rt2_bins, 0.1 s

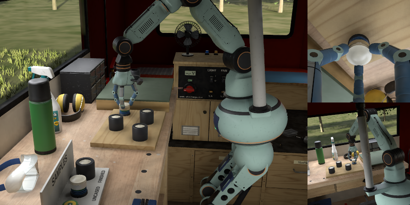R 472 189 71, 0 -1 -100, 88 48 0, 39, tips 0 -28 146, 25 14 146, -23 13 147. Base. Camera 184 1693 609, 10 -94 -33, -99 -11 0

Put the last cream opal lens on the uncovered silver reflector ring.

0 128 128 128 128 128 128 175 128 126 128 130 130 128 126 129 128 128 128 128
